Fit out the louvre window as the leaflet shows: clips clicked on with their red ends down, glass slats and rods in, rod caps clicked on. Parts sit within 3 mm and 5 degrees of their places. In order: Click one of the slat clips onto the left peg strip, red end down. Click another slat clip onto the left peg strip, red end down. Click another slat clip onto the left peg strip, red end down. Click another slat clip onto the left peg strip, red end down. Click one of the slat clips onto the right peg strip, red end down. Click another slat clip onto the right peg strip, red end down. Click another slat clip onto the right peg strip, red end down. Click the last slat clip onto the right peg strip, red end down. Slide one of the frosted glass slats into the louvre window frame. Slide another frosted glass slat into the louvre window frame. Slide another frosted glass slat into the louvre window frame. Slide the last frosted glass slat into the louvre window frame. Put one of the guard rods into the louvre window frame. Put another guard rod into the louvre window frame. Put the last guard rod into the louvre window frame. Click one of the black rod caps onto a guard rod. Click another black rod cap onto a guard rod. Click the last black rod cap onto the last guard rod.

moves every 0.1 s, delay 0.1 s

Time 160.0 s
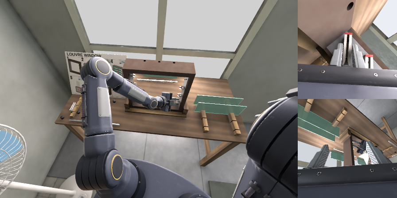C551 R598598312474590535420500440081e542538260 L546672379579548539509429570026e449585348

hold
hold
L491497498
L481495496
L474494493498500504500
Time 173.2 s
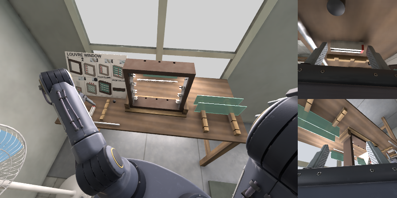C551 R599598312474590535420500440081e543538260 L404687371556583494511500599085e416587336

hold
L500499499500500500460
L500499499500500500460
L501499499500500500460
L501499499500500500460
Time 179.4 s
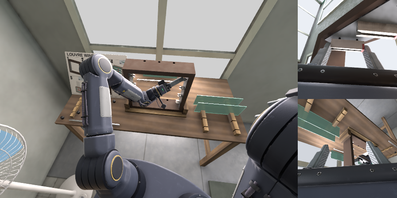C551 R598598312474590535420500440081e542538260 L544622379588461529508571570069e451580346

L512499498
L515498498
L516498498500501501500
hold
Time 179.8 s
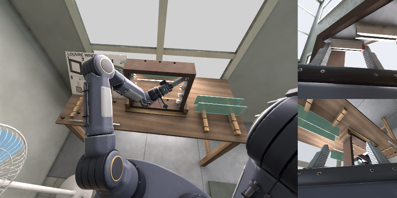C551 R599598312474590535420500440081e543538261 L547622380587461529509571570069e453581347

hold
L507499498
L502500498
L499500498
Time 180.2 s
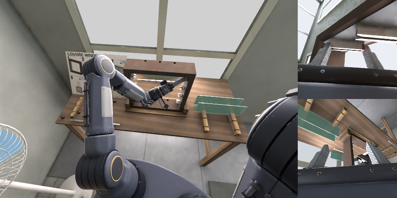C551 R599598312474590535420500440081e543538261 L547622380587461529508571570069e453581347

L498500498
L498500498
hold
hold
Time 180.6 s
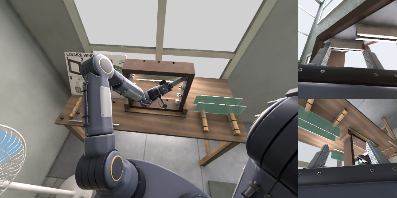C551 R598598312474590535420500440081e542538260 L545622380588461529508571570069e451581347

L500500497
L502500497500501500512
hold
hold
hold
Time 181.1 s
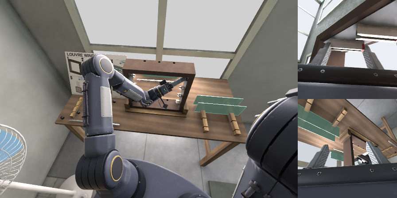C551 R598598312474590535420500440081e542538260 L546622379588461529508571570069e452581347

hold
hold
hold
hold
R503497501500498497460 L490502498
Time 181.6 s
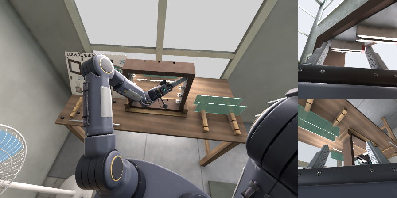C551 R598598312474590535420500440081e542538260 L546622379588461528509571570081e452581347

R506495504499495493460 L481503496500499501500
R507502512497493490460 L475504492500498505500
R507512522496491488500 L474503485499497509500
R508521530496490487460 L473502476498496513500
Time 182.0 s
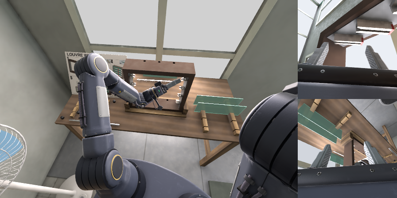C551 R601599316481593531425507434064e542539263 L538624377589466530504571570081e448579345

R508526534496490487469 L471500468498495515500
R509529536496490486500 L470497462498496515500
R509531538496490486500 L469495461497496516529
R509530538496490486500 L469492461497497516500
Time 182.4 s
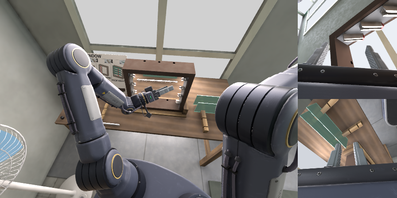C551 R605611332496598522439515422026e541546276 L525624363592487537483572567081e440563332

R509529537496490486500 L469490463497497516500
R508529536495490487500 L468486469497498516500
R508528537495489487500 L466481476498499515500
R508528538495489487500 L465477487498500513500
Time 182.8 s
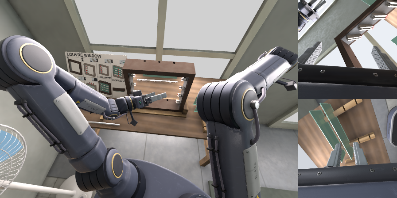C551 R609624348513598514456518412026e539558290 L510619349590511541463569563110e434544304

R508527538494490487500 L466475499499501511500
R508527539492490487500 L465472508500501510500
R507526539492491488500 L464471513501502509500
R505528538491490489500 L463470515502502509500
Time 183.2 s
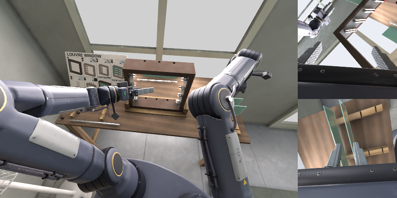C551 R612636365529595506473514405026e541574303 L495608349588526541453562562110e436536273

R505530535491490489500 L462471516502502509500
R504530526492492491500 L461472513503502509500
R503527517494494493500 L459473511504502509500
R502523508496496495500 L459475509504501510500
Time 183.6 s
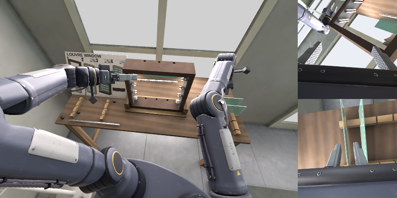C551 R614649379543590498487503401026e548593312 L478595356585536539447553566110e438535265

R501519504497497497500 L457476508503501511500
R501511501498498498500 L459477507503501511500
L465481506503501510500
L472485505503501510500
